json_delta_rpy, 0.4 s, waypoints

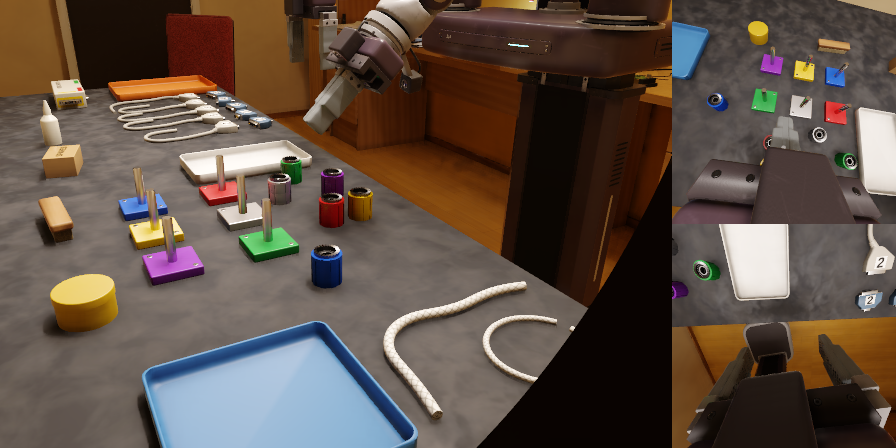R 397 -198 171, 0 0 -100, 0 -100 0, 94. L 581 104 144, 69 -11 -72, -15 -99 1, 0. Camera 980 721 328, -52 -75 -41, -82 57 0

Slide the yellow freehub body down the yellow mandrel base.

{"right": {"position": {"x": -0.3, "y": 0.0, "z": 7.0}}, "left": {"position": {"x": -8.1, "y": 2.5, "z": 0.2}, "rotation": {"roll": 0.0, "pitch": -0.1, "yaw": 0.0}, "grip": 0.43}}
